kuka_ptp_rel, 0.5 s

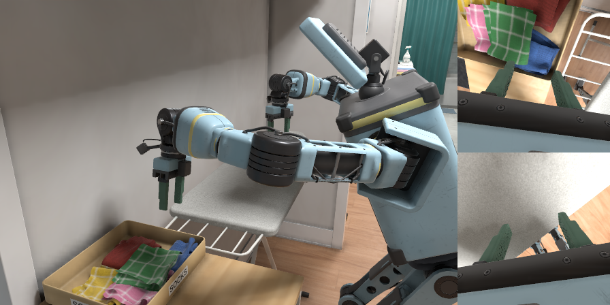R joints 130 63 -90 118 -78 98 -87, 425 -302 1040, -1 1 -100, -61 -79 0, 75. L joints 131 46 -101 79 91 -97 24, 585 373 1032, 3 18 -98, -11 -98 -18, 59. Torso joints 420. Base. Camera 179 1155 1466, 29 -90 -33, -95 -30 -1

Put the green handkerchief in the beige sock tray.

R: PTP_REL {A1 1.76, A2 2.39, A3 1.59, A4 2.88, A5 1.72, A6 2.27, A7 -2.10}
R: GRIP(95.3)
L: PTP_REL {A1 5.21, A2 7.17, A3 2.71, A4 17.26, A5 8.04, A6 -2.59, A7 6.92}
L: GRIP(94.9)
